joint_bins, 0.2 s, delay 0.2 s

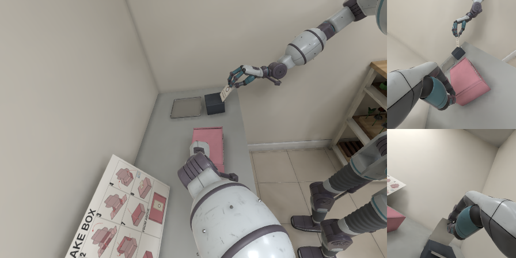R joints -37 71 6 113 76 35 -15, 516 -473 976, 81 19 -55, 54 9 83, 0, tips 22 50 152, 30 65 154, 6 68 154. L joints 78 47 -91 102 93 -31 -42, 649 41 955, 23 -16 -96, -11 97 -20, 0, tips 21 -49 152, 26 -66 155, 8 -54 85. Torso joints 562. Base. Camera 515 432 1549, 21 -69 -69, -98 -13 -17

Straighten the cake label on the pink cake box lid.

152 101 114 137 152 113 78 0 128 128 128 128 128 128 128 128 128 127 125 129 125 131 127 125 0 128 128 128 128 128 128 128 128 128 128 128 128 128
